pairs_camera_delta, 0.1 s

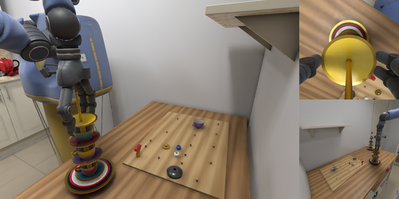R -217 54 506, 1 94 35, 4 -35 94, 93, tips 0 -60 177, 15 56 178, -15 56 178. Base. Camera 475, -1 -94 -35

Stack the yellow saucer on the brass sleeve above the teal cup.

position x=+0 y=+0 z=+0 grip=+7 thumb thumb_x=+0 thumb_y=-4 thumb_z=+0 index index_x=+0 index_y=+4 index_z=+0 middle middle_x=+0 middle_y=+4 middle_z=+0 | base forward=+0 left=+0 turn_left=+0.0
